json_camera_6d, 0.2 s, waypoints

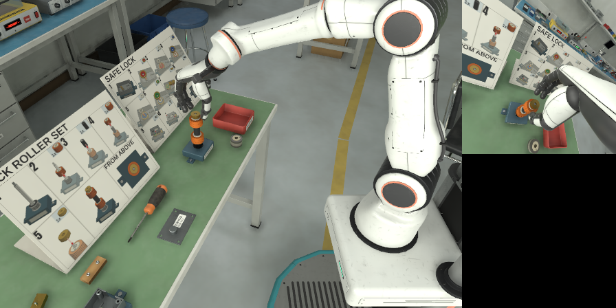R -112 -139 1104, 1 73 69, -75 -45 48, 51, tips 21 31 176, 33 103 178, 9 103 178, -14 57 94, -31 55 85. Camera 1654, 0 -73 -69
{"arm": {"position": [-0.112, -0.139, 1.104], "rotation": [-0.660, 0.521, -0.541, -0.751, -0.451, 0.483], "gripper": 0.051, "thumb": [0.021, 0.031, 0.176], "index": [0.033, 0.103, 0.178], "middle": [0.009, 0.103, 0.178], "ring": [-0.014, 0.057, 0.094], "little": [-0.031, 0.055, 0.085]}}

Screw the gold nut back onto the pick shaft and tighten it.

{"arm": {"position": [-0.112, -0.138, 1.106], "rotation": [-0.585, 0.558, -0.588, -0.811, -0.403, 0.424], "gripper": 0.038, "thumb": [0.021, 0.039, 0.176], "index": [0.033, 0.094, 0.178], "middle": [0.009, 0.095, 0.178], "ring": [-0.014, 0.057, 0.094], "little": [-0.030, 0.055, 0.084]}}
